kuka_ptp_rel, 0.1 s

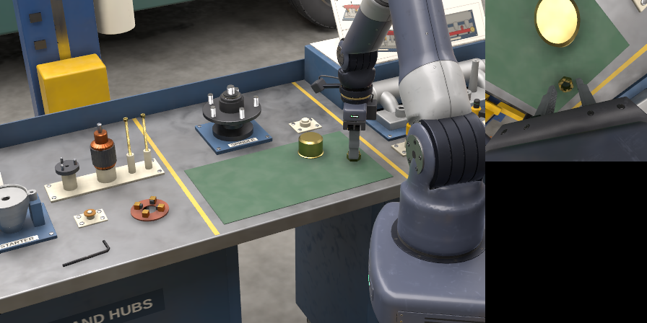R joints 67 43 99 0 38 113, 221 -378 27, 0 0 -100, 0 -100 0, 41. Torso joints 554. Base. Camera 181 1178 910, 16 -85 -51, -99 -16 -4

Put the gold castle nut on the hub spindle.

PTP_REL {A1 0.01, A2 0.45, A3 -0.08, A4 0.00, A5 -0.37, A6 -0.01}
